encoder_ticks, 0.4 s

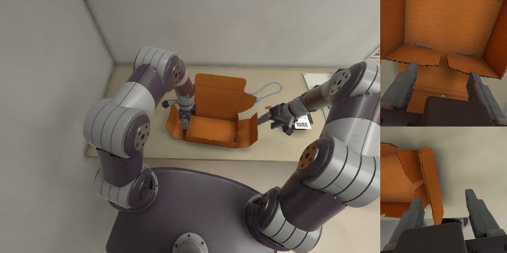R joints 17 30 34 86 34 37 -50, 462 -236 142, 7 33 -94, 8 -94 -32, 62. L joints -9 26 52 76 0 26 -78, 438 128 84, 0 0 -100, -100 -6 0, 74. Torso joints 750. Base. Camera 5 13 828, 47 10 -88, 22 -98 0
2243,2390,2430,3031,2436,2463,1478,62,1945,2346,2635,2914,2052,2347,1165,74,750,0,0,2048

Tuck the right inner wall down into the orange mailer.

2292,2507,2463,2931,2522,2482,1344,62,1944,2353,2639,2911,2048,2342,1170,74,750,0,0,2048
